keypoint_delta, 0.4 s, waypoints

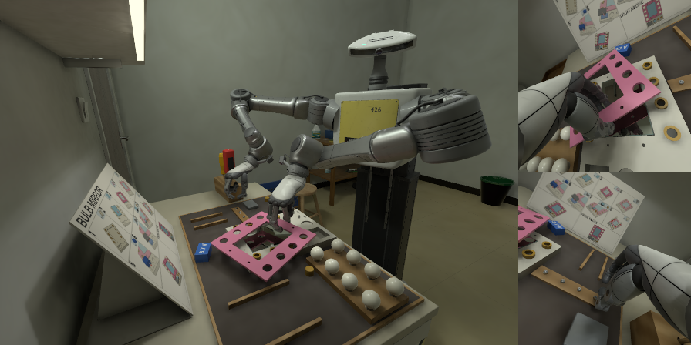R -109 363 849, -11 97 -22, -89 -19 -42, 2, tips 18 38 122, 19 64 124, 7 47 80, -11 44 71. L 55 356 630, 4 100 4, 69 -6 73, 28, tips 15 -28 134, 26 -72 135, 7 -72 136, -11 -46 60. Base. Camera 426, -1 29 96, 100 5 0

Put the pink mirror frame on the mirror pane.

R500500500496499498504501502t500499500i500500500m500500500r500500500 L509498511490501481506498508t502476492i498513496m499514494r500501501 B500500500
